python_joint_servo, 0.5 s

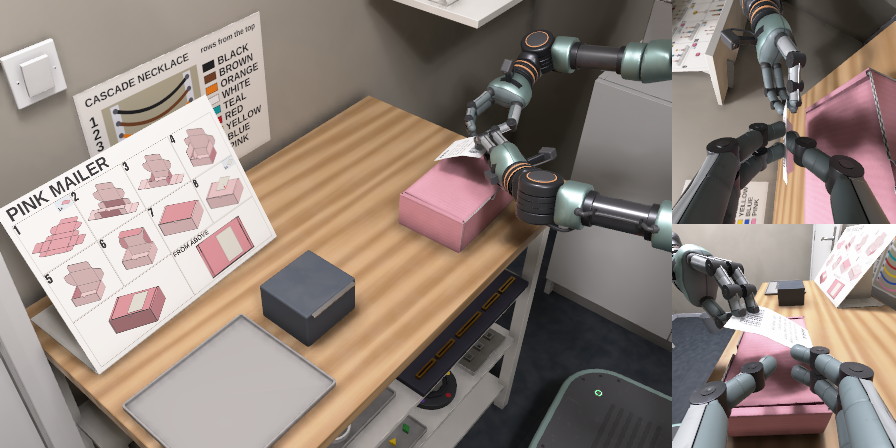R joints 16 1 64 71 -83 -8, 511 -31 133, 8 93 -36, 100 -8 0, 13, tips 0 -16 146, 12 14 147, -12 15 147. L joints -19 -6 101 72 -45 -73, 466 47 158, 69 -68 -25, -35 -1 -94, 0, tips 0 8 147, 12 -5 146, -12 -5 145. Torso joints 854. Base. Camera 63 1114 927, 44 -62 -65, -82 -57 -1
right.servo_j([0.274, 0.025, 1.120, 1.246, -1.442, -0.142])
right.gripper.move(0.013)
right.move_thumb(0.000, -0.016, 0.146)
right.move_index(0.012, 0.014, 0.147)
right.move_middle(-0.012, 0.015, 0.147)
left.servo_j([-0.330, -0.106, 1.755, 1.264, -0.793, -1.282])
left.gripper.move(0.000)
left.move_thumb(0.000, 0.008, 0.147)
left.move_index(0.012, -0.005, 0.146)
left.move_middle(-0.012, -0.005, 0.145)
torso.move(0.854)
base.move(0.000, 0.000, 0.000)

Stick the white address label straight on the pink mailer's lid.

right.servo_j([0.265, 0.016, 1.121, 1.240, -1.417, -0.184])
right.move_thumb(0.000, -0.016, 0.145)
left.servo_j([-0.320, -0.103, 1.743, 1.179, -0.795, -1.265])
left.move_thumb(0.000, -0.006, 0.140)
left.move_index(0.012, 0.004, 0.142)
left.move_middle(-0.012, 0.005, 0.140)
